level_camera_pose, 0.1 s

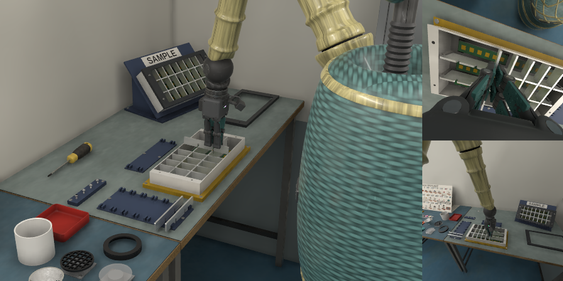R 21 711 1535, -3 100 1, -41 0 -91, 3. Base. Camera 790, 1 42 91, 100 -2 0
R505678634497600501459500409003 B500500500

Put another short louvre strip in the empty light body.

R505679634500600500459500409000
